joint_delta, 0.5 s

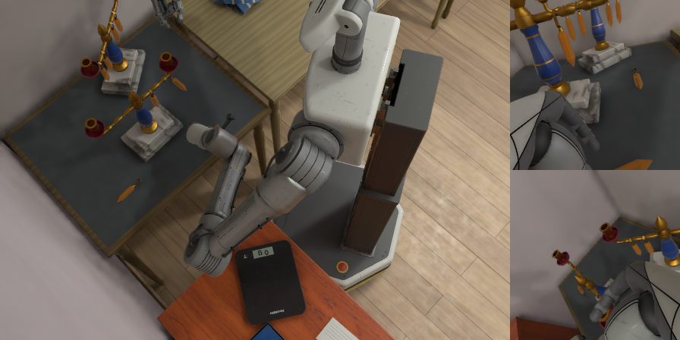R joints 59 68 -48 107 122 -57 55, 584 -147 406, -55 74 -39, 80 34 -49, 16, tips 15 28 134, 17 73 136, 7 47 80, -11 44 71. L joints 32 40 -82 119 -3 -64 102, 470 27 67, -2 -34 -94, -100 7 0, 17, tips 15 -27 135, 16 -74 136, 7 -47 80, -11 -43 71. Torso joints 811. Base. Camera -29 705 1702, 17 -34 -92, -95 -31 -7

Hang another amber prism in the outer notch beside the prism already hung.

R608400477418553392519500t500501500i500499500m500500500r500500500 L500500500500500500500501t500500500i500500500m500500499r500500500 B500500500
